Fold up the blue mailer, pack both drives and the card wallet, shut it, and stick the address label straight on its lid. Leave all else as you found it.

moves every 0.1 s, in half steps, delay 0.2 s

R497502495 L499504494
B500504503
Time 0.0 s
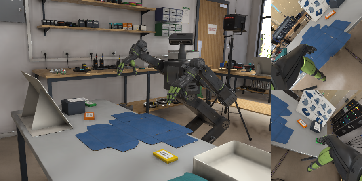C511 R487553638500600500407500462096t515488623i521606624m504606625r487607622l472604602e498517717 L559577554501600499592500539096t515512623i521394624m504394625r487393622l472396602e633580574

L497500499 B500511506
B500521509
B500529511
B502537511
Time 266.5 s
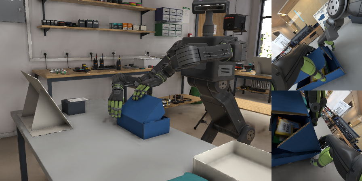C511 R480596543500598481499481402053t515513624i521581625m504581625r488582621l473583609e520566636 L510575549473594482578533553096t515513623i521396625m504396625r487398621l472402606e557515500

L487512489500498500500
Ri502495501 L487514489t501493502
L490514490504498495500
Ri501495500 L490512490
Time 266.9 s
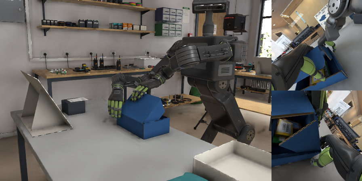C511 R480596543500598481499481402052t515513624i521581625m504581625r488582621l473583609e520566636 L507577547470593479577536553096t514512623i521397625m504397625r487398621l472402606e557515500

L490510490505500493500t502494502i499506502m500505501r500503501
Ri501495500 L490508490t502493502i499507502
L491508492t501492503m500505501
L492508493504498495500t501491502i500507502l500498499
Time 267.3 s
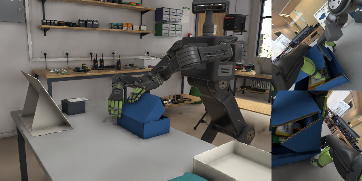C511 R480596543500598481499481402052t515513624i521580625m504581625r488582621l473583609e520566636 L504578545472594480577534553096t515510624i521397625m504397625r487399621l472402606e558516499

Lt500489502i500509501m500507500
Lt500490503i500509502
Ri501497499 Lt500490502i500510501m500507500r500501500l500498499
Ri500498499 Lt500491502i500511501m500507500
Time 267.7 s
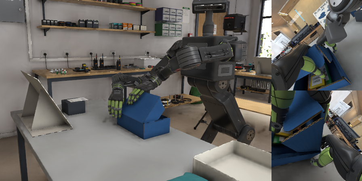C511 R480596543500598481499481402052t515513624i522579626m504581625r488582621l473583609e520566636 L502579544473594481577533554088t515504625i521401626m504400625r487400622l472400605e558516498

Lt500491501i500511501m500508500r500501500
Ri500499500 Lt500491501i500511501m500508500r500502500
Ri499500500 Lt499491501i500512501
Ri500501500 Lt499491500i500513500m500508500r500502500
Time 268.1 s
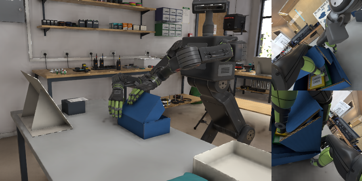C511 R481596543500598481500481402051t515513624i522578625m504581625r488582621l473583609e520566636 L502579544473594481577533554077t515496627i521405626m504404625r487401622l472399604e558516498

Ri500501500 L506500503500506500500t500489500i500514500m500509500r500502500
Ri500502500 L510496506495516507500t500489500i500514501r500502500e503490494
L514492508493522511500t500488499i500514500m500508500r500502500e504482491
L517490509494522510500t500487498i500513500m500507500r500503500
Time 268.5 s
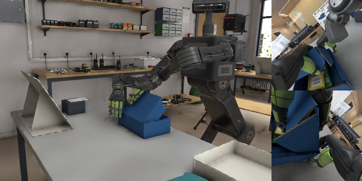C511 R481596543500598481500481402051t515513624i521578625m504581625r488582621l473583609e520566636 L502579544470594480578535551065t515490627i521410626m504410625r487404622l472399604e558516498

Ri500501500 L517488506496518509500t500486497i500513499m500504500
L516486504496516509500t500485496i500515498m500506499r500503500e512502484
L515486505498514508500t500478493i500519496m500514498r500503500e512504481
L514490504499512505500i500516496m500515498r500503500e514510480
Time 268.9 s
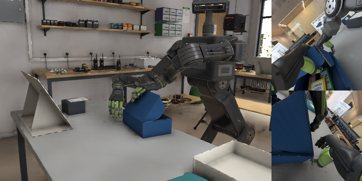C511 R481596543500598481500481402052t515513624i521580625m504581625r488582621l473583609e520566636 L505577546460590481582544537045t516479625i521421626m504417625r488407622l472399604e559513496

L513492502499512505500t500492498i500506499m500505500r500501500e514506480
L511492503500512504500t500507502i500495501m500492501r500499500e513502483
L508494502500512504500t500507503i500494502r500501500l500502501e511498487
L508496502499514505500t500506502i500494501m500492501r500499500l500501500
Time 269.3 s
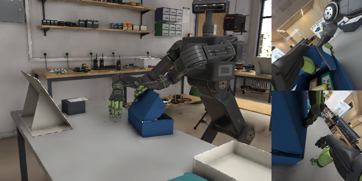C511 R481596543500598481500481402052t515513624i521580625m504581625r488582621l473583609e520566636 L507575547454587484583549528022t516468622i521432624m504429624r488410622l472399604e562515493

L510496501500514507500t500500501i500499500m500501500r500503500l500503502
L509496499500516507500t500498500i500501500m500505500r500506500l500504502
L510500501500516507500t499502500i500501500m500504501r500509500l500502501
L514508504499516510500t499501500m500499501r500513500l500508503
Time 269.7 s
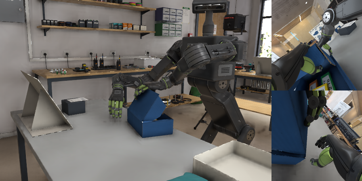C511 R481596543500598481500481402052t515513624i521580625m504581625r488582621l473583609e520566636 L508575547449585488583552519038t516477625i521425626m504422625r488411622l472401605e564514490

L517516506498514513500t499495499i500505499m500499500r500514500l500518503
L519520505498512513500t500486497i500509498m500501499l500522503e513532490
L519522505500508504500t501475493i500517497m500506499e518538487
L519524505503502485500t503464486i500525494m500510497r500506498e511516491
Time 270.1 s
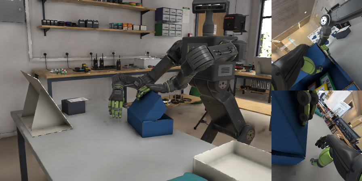C511 R481596543500598481500481402052t515513624i521580625m504581625r488582621l473583609e520566636 L511577548441580493580560509040t516477624i520422626m504423625r488426622l472416609e567516487

L518520503504498475500t503466485i500529492m500512497r500508498
L513512502t502476489i499523494m501511497r500508498l500503500
Lt500496500i499514497m500504500r500502500l500505500
Lt499504503i499510499m500501501
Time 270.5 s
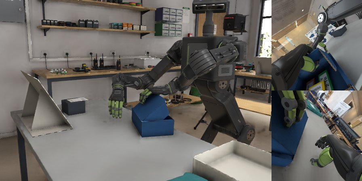C511 R481596543500598481500481402052t515513624i521580625m504581625r488582621l473583609e520566636 L514580549446584494584554509004t517452617i521433624m504433623r488433620l472427610e569520485

Lt499510505i500506500m500499501r500499501
Lt499512504i500504500m500498501r500498501
Lt500509503i500503500m500496501r500499501
Lt500505501i500502500m500496501
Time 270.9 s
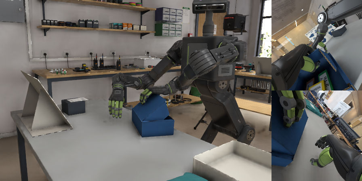C511 R481596543500598481500481402052t515513624i521580625m504581625r488582621l473583609e520566636 L514580549446584495584554509014t516461622i521432625m504431624r487433621l472431610e569519485

Lt500502500m500498500
L499506498500500496500t500501500i500503499m500499500
Lt500501500i500503499
Li500502499
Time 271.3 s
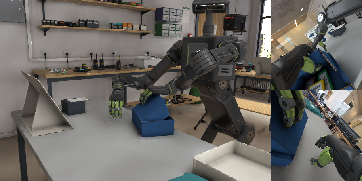C511 R481596543500598481500481402052t515513624i521580625m504581625r488582621l473583609e520566636 L514580549447585495584553509026t516470624i521430626m504428625r487432622l472431610e569519485

Li500502500
hold
Lt499500500
L499502498501498497500
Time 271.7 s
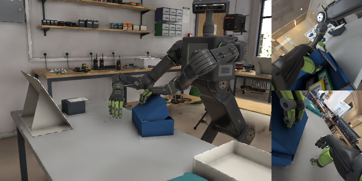C511 R481596543500598481500481402052t515513624i521580625m504581625r488582621l473583609e520566636 L514581549448585495585553509029t516472624i521429625m504428625r487432622l472431610e569519485

L490502494501488497500
L477502488499476498500t500499500
L471502486499472498500
L473502485499472498500r500501500e480512525
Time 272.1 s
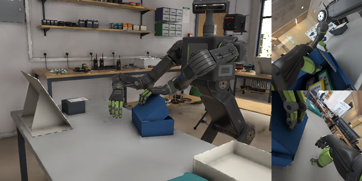C511 R481596543500598481500481402052t515513624i521580625m504581625r488582621l473583609e520566636 L513581548448585492584552514030t515474624i521429626m504428625r487431622l472431610e568520486

L473500485499474498500e480506525
L473500485499476498500
L475500484502480499500
L476500482502484499500
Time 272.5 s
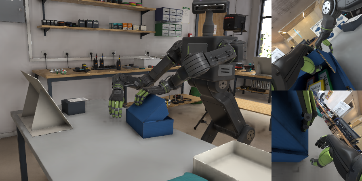C511 R481596543500598481500481402052t515513624i521580625m504581625r488582621l473583609e520566636 L507581545451585482580552529031t515474625i521429626m504428625r487430622l472431610e564523491

L474500483500488500500i500502500
L477500483500492500500
L487500489
hold
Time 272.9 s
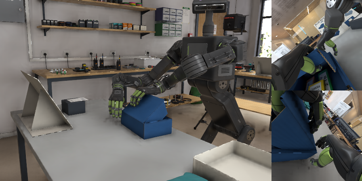C511 R481596543500598481500481402052t515513624i521580625m504581625r488582621l473583609e520566636 L501581541453585477576552538031t515474625i521429626m504428625r487431622l472431610e563524493

hold
L502500499502500496500t500499500
L503500501505500493500i500501500r500501500
L505500501506500490500t500501500i500499500m500499500r500499500l500499500
L506500503506500490500e501492497
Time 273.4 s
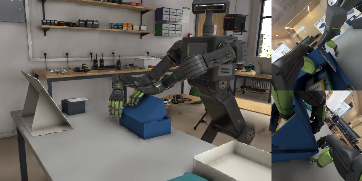C511 R481596543500598481500481402052t515513624i521580625m504581625r488582621l473583609e520566636 L500581540454586477577551539031t516474625i521428626m504428625r487431622l472431610e563524493

L506500503506500490500t500503500i500499500m500497500r500498500l500496500
L506500503507500492500t500500499i500501500m500499500r500501500l500498500
L508500502507500492500t500509500i500495500m500493500r500493499l500488500
L508500502506500490500i500496499m500493500r500492499
